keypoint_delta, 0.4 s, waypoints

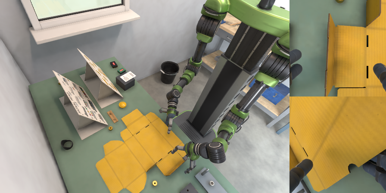R 238 983 551, -10 76 -64, 11 64 76, 72, tips 0 -45 146, 12 44 146, -12 44 147. L 272 918 316, -32 94 -14, -58 -8 81, 103, tips 0 61 146, 12 -59 147, -12 -59 147. Base. Camera 1829, 6 76 64, 100 -8 0

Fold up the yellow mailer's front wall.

R500500500500503503499497497t500500500i500500501m500500500 L414512540532517489525497504t500497500i500503500m500503500 B500500500
